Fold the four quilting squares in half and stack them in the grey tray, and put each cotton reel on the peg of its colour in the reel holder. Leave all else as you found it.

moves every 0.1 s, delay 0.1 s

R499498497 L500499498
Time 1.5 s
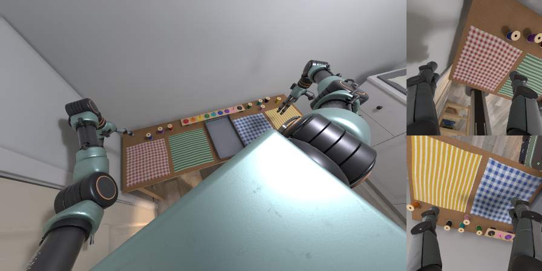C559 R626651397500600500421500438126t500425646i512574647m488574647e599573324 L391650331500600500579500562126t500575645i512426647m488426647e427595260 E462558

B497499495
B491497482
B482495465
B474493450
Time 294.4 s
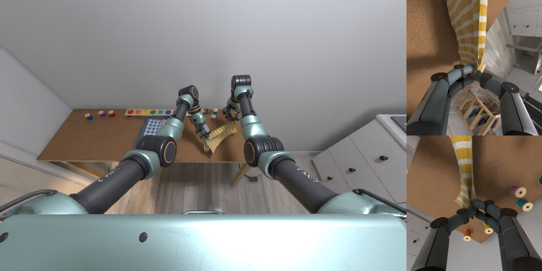C557 R539650377500600500433500574000t500495642i512507645m488508645e547599298 L503651345536579450553439441000t500506642i512493645m488494644e463596296 E500556

hold
R500498498
hold
hold
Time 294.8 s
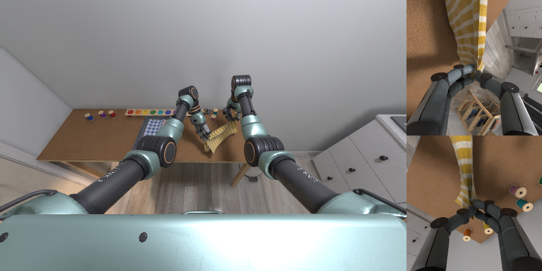C557 R539650377500600500432500573000t500495642i512507645m488508645e547599298 L503651345537579450553438442000t500506642i512493645m488494644e463596296 E500556

hold
hold
B501499505
B502497519
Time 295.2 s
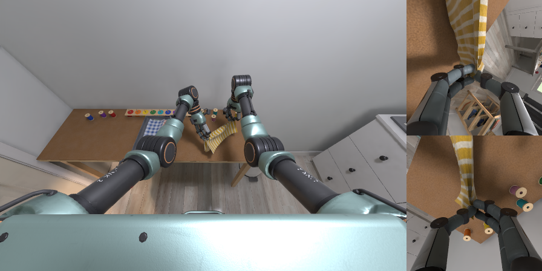C557 R539650377500600500432500573000t500495642i512507645m488508645e547599298 L503651345537579450553438442000t500506642i512493645m488494644e463596296 E500556

L499499498 B504495537
B506493552
B508491560
B509490564
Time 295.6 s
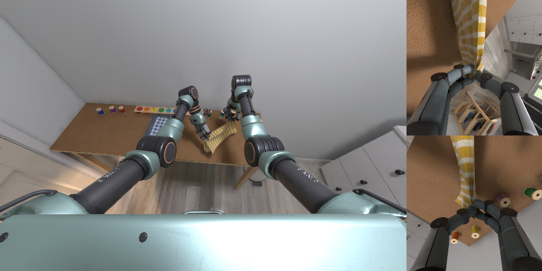C557 R539650378500600500432500573000t500495642i512507645m488508645e547599298 L503651345537579451553439442000t500506642i512493645m488494644e462596296 E500556

R500499499 B508491560
B506493551
L500498497 B504495537
R500498497501500500500 B502497519
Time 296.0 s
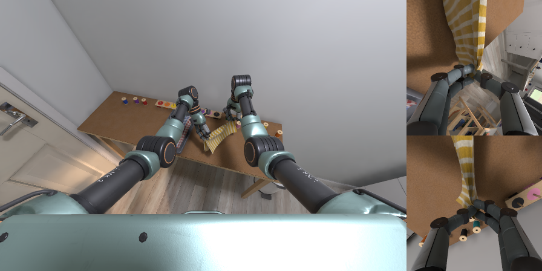C557 R539650377500600500432500573000t500495642i512507645m488508645e547599297 L503651344537579450553438442000t500506642i512493645m488494644e463596295 E500556

B502498510
Li500514493 B504495518
R500499500 B508489533
B512484548
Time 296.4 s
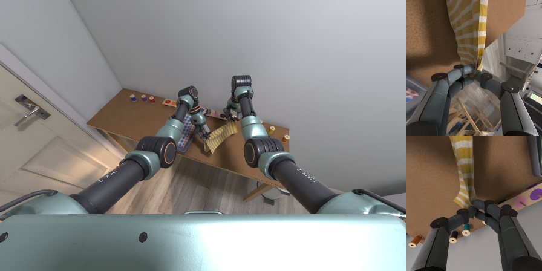C557 R539650377500600501432500573000t500495642i512507645m488508645e547600298 L503651345537579451553438442000t500506642i512493645m488494644e463596296 E500556

B515481559
B517479567
B518478570
B516479566
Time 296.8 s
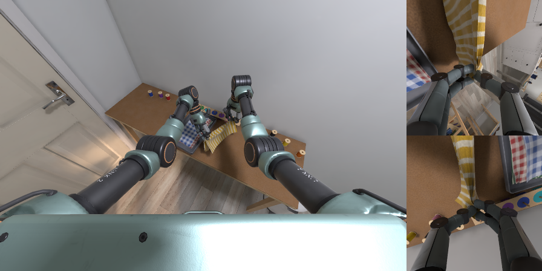C557 R539650378500600500432500573000t500495642i512507645m488507645e547599298 L503651345537579451553438442000t500506642i512493645m488494644e463596296 E500556

B514481560
B512484551
B509489536
B505494520
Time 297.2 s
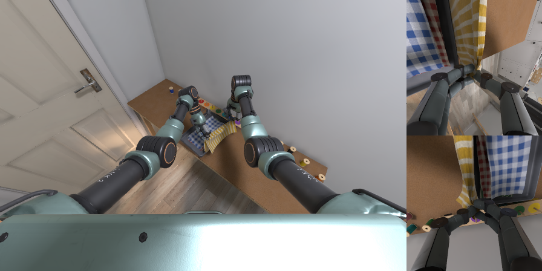C557 R539650377500600500432500573000t500495642i512507645m488507645e547599297 L503651344537579450553438442000t500506642i512493645m488494644e463596296 E500556

hold
hold
hold
hold
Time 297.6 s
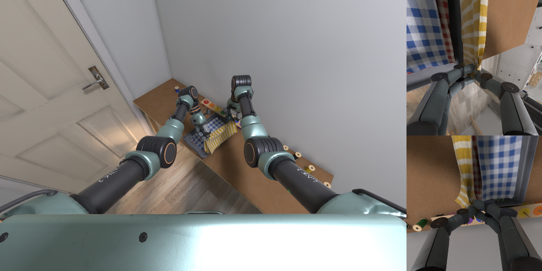C557 R539650377500600500432500573000t500495642i512507645m488507645e547599297 L503651344537579450553438442000t500506642i512493645m488494644e463596295 E500556

hold
hold
hold
hold
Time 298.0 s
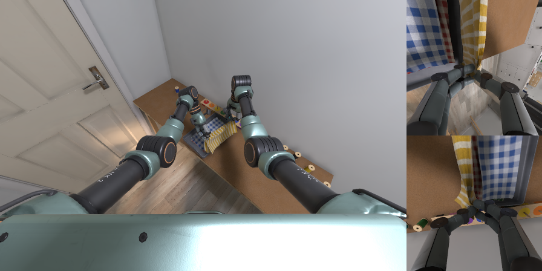C557 R539650377500600500432500573000t500495642i512507645m488507645e547599298 L503651345537579450553438442000t500506642i512493645m488494644e463596296 E500556

hold
hold
hold
hold
hold
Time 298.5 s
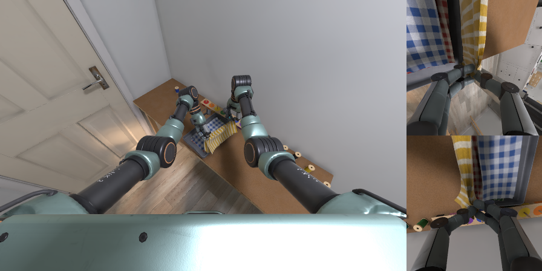C557 R539650377500600500432500573000t500495642i512507645m488507645e547599298 L503651345537579450553438442000t500506642i512493645m488494644e463596296 E500556

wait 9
R499500500 L498500499501499500500
R497502501 L497501500502499501500
R496503502 L496502502502499501500
R495503503 L495503502503499501500
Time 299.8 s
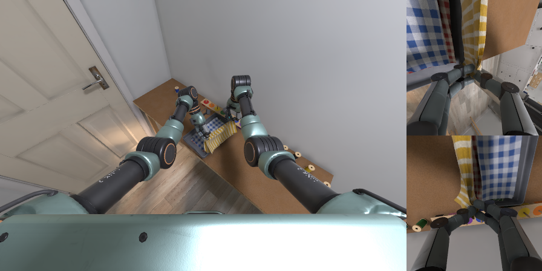C557 R538651378500600500432500573000t500495642i512507645m488507645e547599298 L502651345537580452554440441000t500506642i512493645m488494644e463597295 E500556

R494504504 L494504503504499502500
R493505505 L493506504504499503500
R493506506 L493506505504500503500
R493507506501500500500 L493506505505500503500
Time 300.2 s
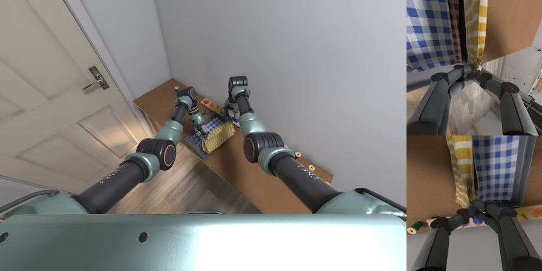C557 R536654380500600500432500573000t500495642i512507645m488507645e546595301 L500654347535583456557444439000t500506642i512493645m488494644e462598295 E500556

R492508506503500501500 L492507506505500504500
R492508506506500501500 L492508506505500505500
R492507506508500502500 L492508506506500505500
R493508506509500502500 L493509506506500505500
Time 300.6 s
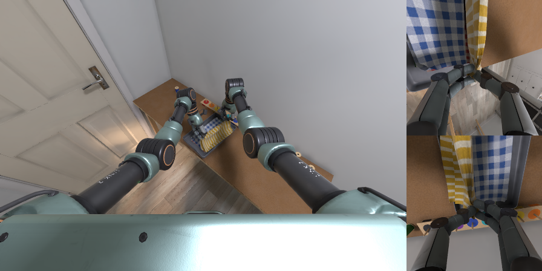C557 R533657384499600504432496573000t500495642i512507645m488507645e545593302 L497657351530588462559452436000t500506642i512493645m488494644e462598295 E500556

R493509506509500502500 L493508506505500505500
R493510506508501502500 L492508507505500504500
R493509506508501502500 L492509507506500504500
R493509506507500501500 L492509506506500504500
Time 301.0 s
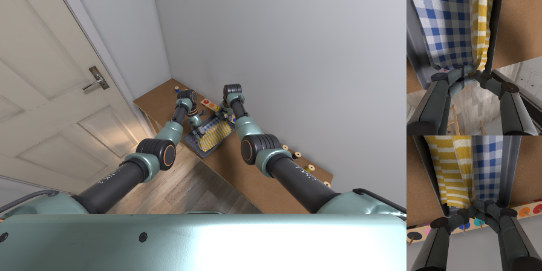C557 R529662387496599517433485573000t500495642i512507645m488507645e544597299 L493662354524592469562461432000t500506642i512493645m488494644e462598295 E500556

R493508506507500501500 L493508505505500504500
R493508505506501502500 L493508505505499504500
R494508504506501502500 L493507505504500504500
R494506504506500501500 L494506504504500504500
